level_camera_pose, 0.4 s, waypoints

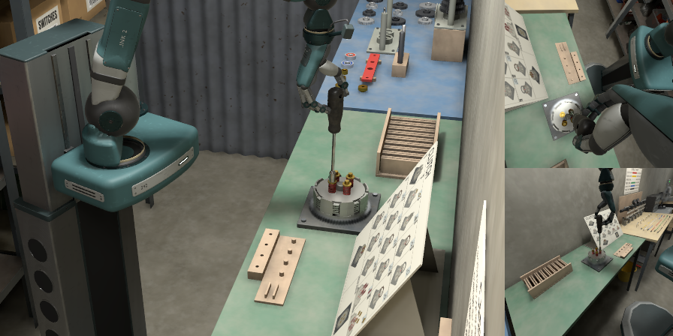R 159 745 1568, 57 81 15, -78 59 -20, 37, tips 15 20 124, 24 71 125, 6 74 125. Base. Camera 1041, -1 50 86, 100 2 0
R540686642557581515422559480037t500500500i500500500m500500500 B500500500

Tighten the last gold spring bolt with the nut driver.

R540686642557580517423560477037t500498500i500501500m500501500
